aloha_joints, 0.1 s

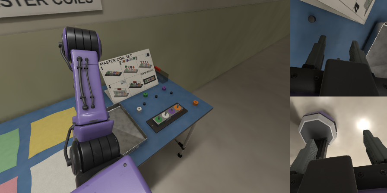R joints 170 -17 -28 126 42 -64 -23, 374 -353 198, 0 0 -100, 0 -100 0, 94. L joints 158 40 -79 85 53 -62 -76, 202 748 114, 24 4 -97, 18 -98 1, 49. Torso joints 741. Base. Head 55 42. Camera 98 69 613, 43 61 -67, 82 -57 0
[2.756, 0.694, -1.373, 1.489, 0.924, -1.086, -1.324, 0.52, 2.960, -0.298, -0.483, 2.203, 0.734, -1.121, -0.405, 1.00, 0.741, 0.000, 0.000, 0.000, 0.958, 0.732]

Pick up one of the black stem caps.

[2.680, 0.867, -1.370, 1.230, 1.025, -1.191, -1.303, 0.48, 2.961, -0.299, -0.482, 2.204, 0.734, -1.120, -0.405, 1.00, 0.741, 0.000, 0.000, 0.000, 0.958, 0.732]
